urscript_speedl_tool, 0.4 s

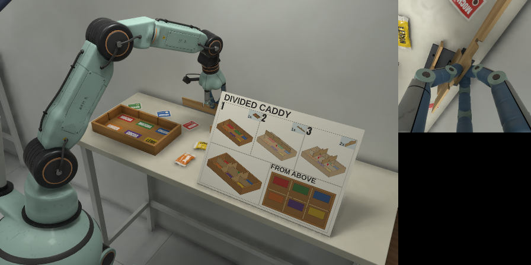R 62 682 1225, 12 98 16, 52 -20 83, 0, tips 0 -12 146, 5 3 145, -5 3 146. Base. Camera 1647, 0 55 83, 100 -1 0

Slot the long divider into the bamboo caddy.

speedl(in_tool([0.184, -0.124, -0.045, 0.09, -0.01, 0.02]), a=5)
rq_move(222)
set_thumb([0.000, 0.000, 0.000])
set_index([0.000, 0.000, 0.000])
set_middle([0.000, 0.000, 0.000])
set_base([0.000, 0.000, 0.000])
